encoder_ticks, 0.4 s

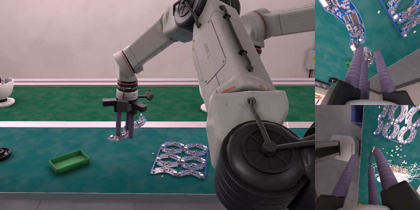R joints 121 -5 56 65 127 87 -118, 591 172 227, -21 22 -95, 62 78 4, 50. L joints 121 4 -32 71 44 -63 -59, 691 506 103, 2 9 -100, -64 -77 -8, 34. Torso joints 666. Camera -307 362 616, 92 3 -38, 3 -100 -1
3422,1989,2690,2782,3494,3041,705,50,3428,2089,1679,2853,2545,1326,1382,34,666

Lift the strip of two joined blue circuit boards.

3390,1976,2693,2754,3569,2984,870,50,3536,2036,1727,3049,2495,1441,1171,24,664
